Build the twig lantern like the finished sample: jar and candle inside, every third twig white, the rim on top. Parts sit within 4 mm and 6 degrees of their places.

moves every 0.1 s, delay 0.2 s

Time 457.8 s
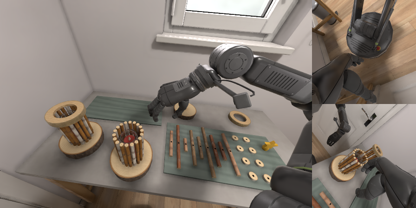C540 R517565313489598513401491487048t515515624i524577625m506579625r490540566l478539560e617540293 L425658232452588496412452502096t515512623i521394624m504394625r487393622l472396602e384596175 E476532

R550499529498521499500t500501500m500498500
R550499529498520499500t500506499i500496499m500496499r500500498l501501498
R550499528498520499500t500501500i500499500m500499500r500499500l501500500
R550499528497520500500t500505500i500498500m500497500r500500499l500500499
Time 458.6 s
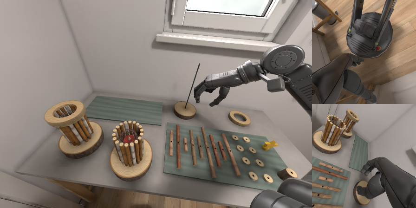C540 R555565334495599510408491539039t515520624i524574625m506575625r490540565l479539559e628557277 L425658232452588496412452502096t515512623i521394624m504394625r487393622l472396602e384596175 E476532

R549499528498520499500e500506496
R550499528497520499500e500505499
R549498528497520499500e499501502
R549499528497520499500
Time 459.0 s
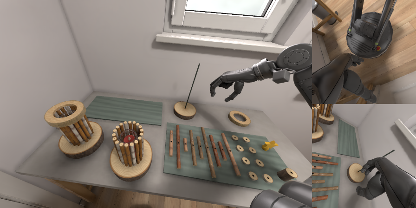C540 R578565347498600507425494566042t515519624i524576625m506575625r490540566l479539559e629561273 L425658232452588496412452502096t515512623i521394624m504394625r487393622l472396602e384596175 E476532

R549498529498520499500
R549499529498520499500
R549500528498520499500
R546505527498520499500
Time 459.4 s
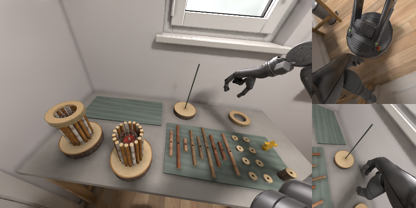C540 R599565358499600503446497584042t515519624i524576625m506575625r490540566l479539559e628559275 L425658232452588496412452502096t515512623i521394624m504394625r487393622l472396602e384596175 E476532

R541511525498517499500
R532519520499511499500
R524523515
R517527511
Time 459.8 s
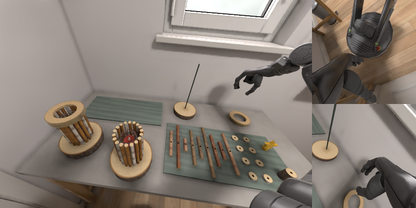C540 R616570367499600499466501594042t515519624i524576625m506575625r490540566l479539559e627556277 L425658232452588496412452502096t515512623i521394624m504394625r487393622l472396602e384596175 E476532

R514529508
R512531507
R512532507
R511533507e499504500
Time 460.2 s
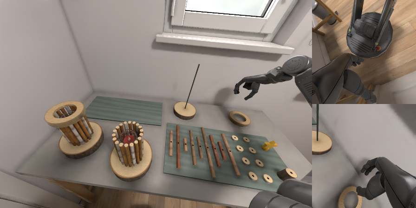C540 R623582371500600500467500594042t515519624i524576625m506575625r490540566l479539559e627557276 L425658232452588496412452502096t515512623i521394624m504394625r487393622l472396602e384596175 E476532

R511532507e498504501
R511531507
R512531507
R511531506
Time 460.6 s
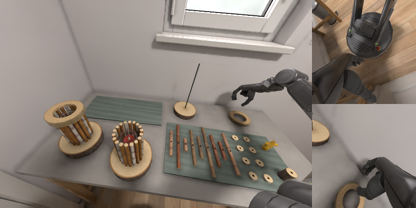C540 R628595374500600500467500594042t515519624i524576625m506575625r490540566l479539559e627558277 L425658232452588496412452502096t515512623i521394624m504394625r487393622l472396602e384596175 E476532

R509527505
R505516503
R502505501
hold
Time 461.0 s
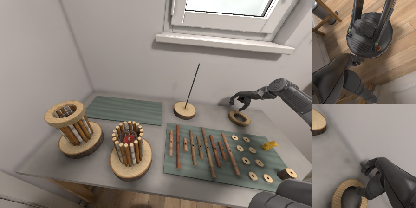C540 R631606376500600500467500594042t515519624i524576625m506575625r490540566l479539559e627557278 L425658232452588496412452502096t515512623i521394624m504394625r487393622l472396602e384596175 E476532

hold
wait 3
R497498500
hold
hold
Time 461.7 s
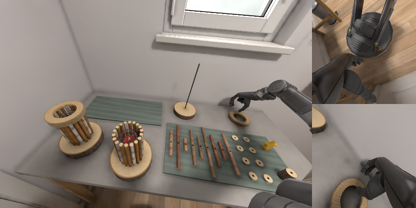C540 R632606376500600500467500594042t515519624i524576625m506575625r490540566l479539559e626557279 L425658232452588496412452502096t515512623i521394624m504394625r487393622l472396602e384596175 E476532

hold
R502505501
R504510501
R504515501
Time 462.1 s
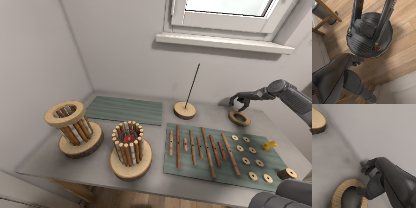C540 R632607376500600500467500594042t515519624i524576625m506575625r490540566l479539559e626557279 L425658232452588496412452502096t515512623i521394624m504394625r487393622l472396602e384596175 E476532

R502516501
R501516501
R500513500
R499510500
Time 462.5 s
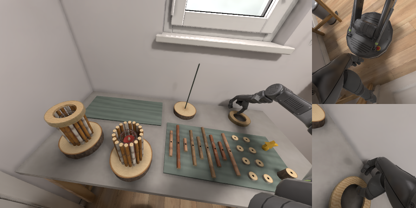C540 R633613377500600500467500594042t515519624i524576625m506575625r490540566l479539559e626556280 L425658232452588496412452502096t515512623i521394624m504394625r487393622l472396602e384596175 E476532

R499507500
R499504500
hold
hold
